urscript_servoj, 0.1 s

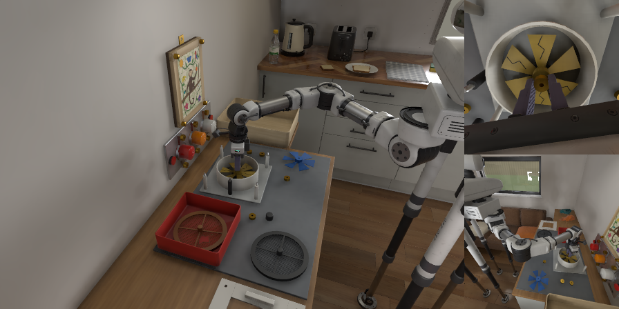R joints 44 95 -93 89 -85 87 -153, 802 1 79, 0 0 -100, 30 -95 0, 22. Torso joints 586. Base. Camera 487 916 798, 29 -77 -57, -94 -34 0
servoj([0.7751, 1.6659, -1.6274, 1.5584, -1.4780, 1.5153, -2.6689])
rq_move(204)
set_torso([0.586])
set_base([0.000, 0.000, 0.0000])

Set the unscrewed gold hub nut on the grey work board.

servoj([0.7757, 1.6707, -1.6231, 1.5580, -1.4726, 1.5197, -2.6662])
rq_move(255)
